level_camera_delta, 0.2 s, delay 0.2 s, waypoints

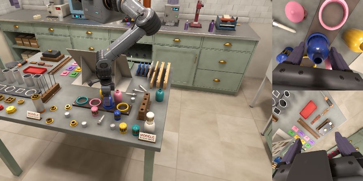R -856 258 1382, 0 100 0, -69 0 72, 94. L -170 688 847, 0 100 0, -3 0 100, 68. Base. Camera 751, 0 59 81, 100 0 0

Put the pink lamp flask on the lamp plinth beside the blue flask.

R500500500 L500485500500501500500 B500500500
